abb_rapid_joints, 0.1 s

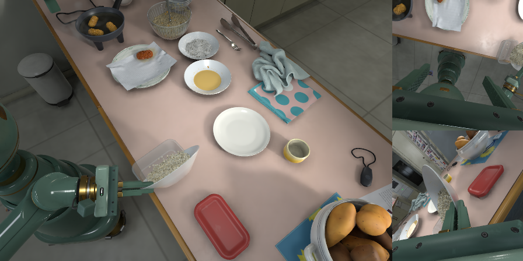R joints -29 36 5 131 -13 -59 111, 385 -433 141, 85 -42 -31, -52 -73 -44, 4. L joints 125 6 -95 80 -96 115 -144, 411 -24 423, 0 0 -100, 0 -100 0, 110. Torso joints 434. Camera 385 -633 697, 30 41 -86, 82 -58 1
T_ROB_R: MoveAbsJ [-29.3,35.9,5.1,131.3,-13.2,-59.1,111.0], vmax, fine, tool0;
T_ROB_R: g_MoveTo 3.7;
T_ROB_L: MoveAbsJ [125.3,5.9,-95.4,80.4,-96.2,114.6,-144.0], vmax, fine, tool0;
T_ROB_L: g_MoveTo 110.0;
Set_torso [434.1];

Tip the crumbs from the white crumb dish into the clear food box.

T_ROB_R: MoveAbsJ [-28.9,34.6,3.6,131.4,-17.5,-59.5,110.3], vmax, fine, tool0;
T_ROB_R: g_MoveTo 0.0;
T_ROB_L: MoveAbsJ [125.2,6.0,-95.4,80.5,-96.2,114.6,-143.9], vmax, fine, tool0;
